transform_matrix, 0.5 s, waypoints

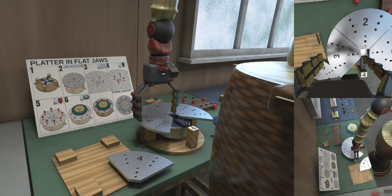R 446 97 930, -1 0 -100, 6 -100 0, 132. Camera -98 412 1202, 85 -43 -32, -44 -90 3
matrix: 0.998 0.062 -0.006 0.446 0.062 -0.998 -0.001 0.097 -0.006 0.001 -1.000 0.930; gripper: 0.132

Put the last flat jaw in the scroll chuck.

matrix: 0.775 -0.631 -0.004 0.396 -0.631 -0.775 -0.004 0.147 -0.001 0.006 -1.000 0.937
